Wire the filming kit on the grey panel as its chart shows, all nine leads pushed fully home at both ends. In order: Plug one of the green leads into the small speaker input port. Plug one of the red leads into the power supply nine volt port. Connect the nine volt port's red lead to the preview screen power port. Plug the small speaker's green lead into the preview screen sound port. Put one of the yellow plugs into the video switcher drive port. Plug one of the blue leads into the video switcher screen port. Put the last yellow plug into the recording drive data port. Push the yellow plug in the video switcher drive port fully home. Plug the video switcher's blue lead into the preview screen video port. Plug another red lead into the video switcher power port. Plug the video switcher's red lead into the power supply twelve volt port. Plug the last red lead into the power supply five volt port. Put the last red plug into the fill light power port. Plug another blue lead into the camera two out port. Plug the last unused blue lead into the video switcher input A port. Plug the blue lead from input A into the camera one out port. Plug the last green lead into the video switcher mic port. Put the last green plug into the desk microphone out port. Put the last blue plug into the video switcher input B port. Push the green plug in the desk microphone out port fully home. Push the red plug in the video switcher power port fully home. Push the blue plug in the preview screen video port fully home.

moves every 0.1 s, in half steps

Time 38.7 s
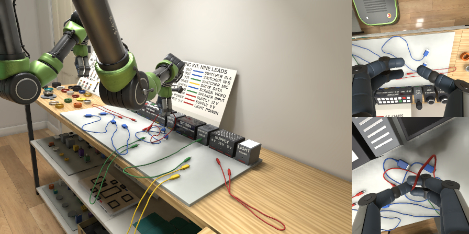C519 R492587505500600501542500409000t500495630i512503630m488506631e469538409 L401555520500600500444500583020t500519630i512482631m488482631e377551446

R538488397
R540498395
R538510401
R533526411
R527544427
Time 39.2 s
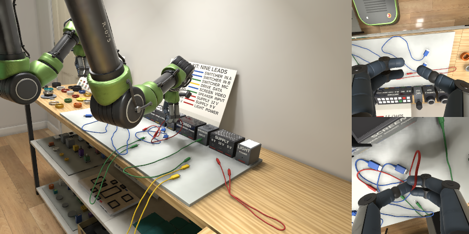C519 R499589487500600501542500409000t500495630i512503630m488506631e468545395 L401555520500600500444500583020t500519630i512482631m488482631e377551446

R518560445
R513568460
R507570474
R505564484
R502556490
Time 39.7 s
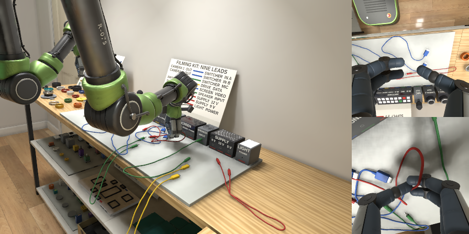C519 R502601480500600500542500409000t500495630i512503630m488506631e467547389 L401555520500600500444500583020t500519630i512482631m488482631e377551446

R500546494
R500534498
R498524498
hold
hold
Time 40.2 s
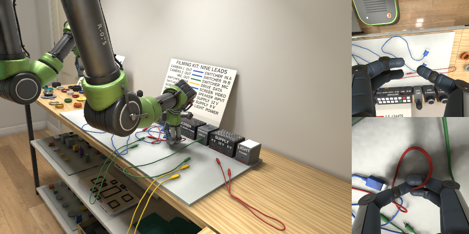C519 R502607480500600500542500409000t500495630i512503630m488506631e466547389 L401555520500600500444500583020t500519630i512482631m488482631e377551446

hold
hold
hold
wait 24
R500486498
R502472496
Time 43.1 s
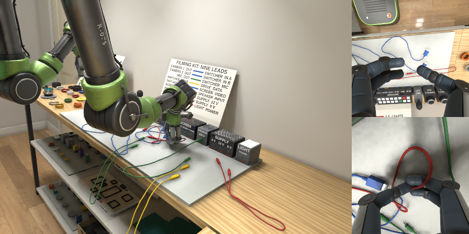C519 R502607480500600500542500409000t500495630i512503630m488506631e466547389 L401555520500600500444500583020t500519630i512482631m488482631e377551446

R502456494
R502446494500496500500
R504444494500484500500
R504450494500470500500
R506462494500452500500
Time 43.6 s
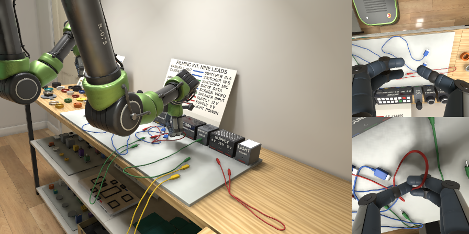C519 R502597479500600500550500413000t500495630i512503630m488506631e467547389 L401555520500600500444500583020t500519630i512482631m488482631e377551446

R506472494500436500500
R506480494500428500500
R506484496500422500500
R502492496502422498500
R500496496506422494500
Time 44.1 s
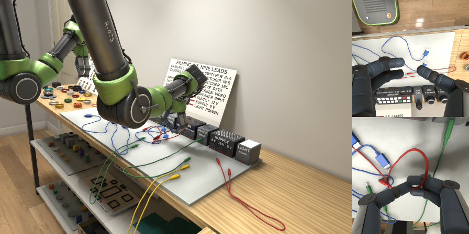C519 R504594479501600501585500447000t500495630i512503630m488506631e472544395 L401555520500600500444500583020t500519630i512482631m488482631e377551446

R496502496508424490500
R496508496511424486500
R494510496511426486500
R496512498510428488500
R496520498504438492500
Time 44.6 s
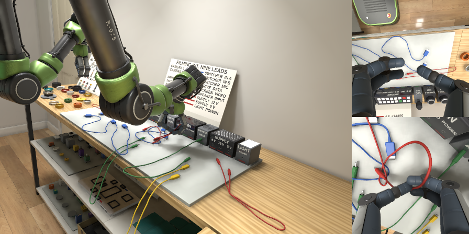C519 R503596478507599510600494494000t500495630i512503630m488506631e472543397 L401555520500600500444500583020t500519630i512482631m488482631e377551446

R496530498498450498500
R498538498492464504500
R498544496486474507500
R500542498486482507500
R498538498486488507500
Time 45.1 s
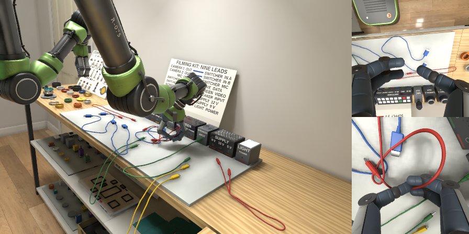C519 R503604478502600505599497517000t500495630i512503630m488506631e475540403 L401555520500600500444500583020t500519630i512482631m488482631e377551446

R498530498490492506500
R498522498492494504500
R498514496
hold
hold
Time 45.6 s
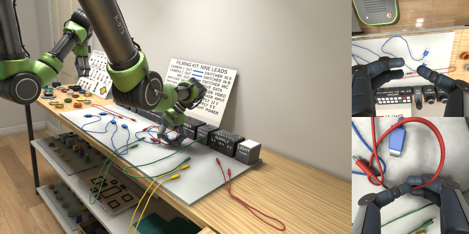C519 R503608478500600501598500520000t500495630i512503630m488506631e477537407 L401555520500600500444500583020t500519630i512482631m488482631e377551446

hold
hold
R500490498502504500500
R500478496502510500500
R498464492506518498500
R498454488508524498500
